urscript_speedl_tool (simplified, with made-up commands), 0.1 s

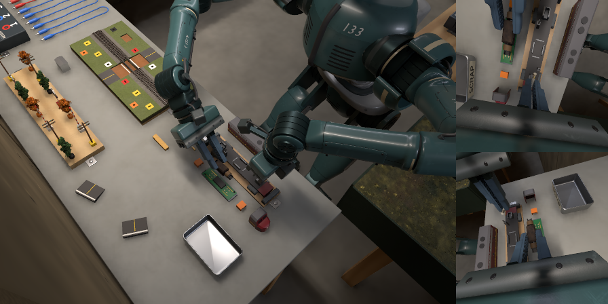R 1 715 429, 48 71 -52, -74 1 -68, 17. L 108 715 397, -12 98 13, 74 0 67, 5. Camera 789, 3 84 54, 100 -4 0

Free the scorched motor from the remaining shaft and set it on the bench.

right: speedl(in_tool([-0.075, 0.184, 0.040, 0.00, 0.00, 0.00]), a=5)
right: rq_move(224)
left: speedl(in_tool([0.000, 0.000, 0.000, 0.00, 0.00, 0.00]), a=5)
left: rq_move(241)
